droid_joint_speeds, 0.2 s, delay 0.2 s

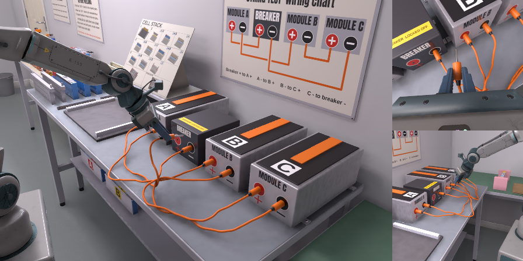R joints -46 2 -43 119 -22 27 34, 552 -13 1005, 57 -15 -81, -25 -97 0, 16. Torso joints 401. Camera 210 -850 1451, 42 80 -43, 88 -47 0

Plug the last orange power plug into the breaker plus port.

[0.17, 0.28, 0.34, 0.16, 0.80, -0.50, -1.01, 1.00, 0.000]
